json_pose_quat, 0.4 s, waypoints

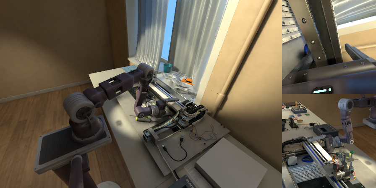R 639 40 76, 98 -9 -16, 16 -2 99, 109. Camera 152 -383 613, 39 72 -58, 88 -48 0
{"arm": {"position": [0.639, 0.040, 0.076], "rotation": [0.476, 0.564, 0.513, 0.438], "gripper": 0.109}}

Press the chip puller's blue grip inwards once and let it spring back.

{"arm": {"position": [0.639, 0.034, 0.075], "rotation": [0.476, 0.565, 0.514, 0.436], "gripper": 0.110}}
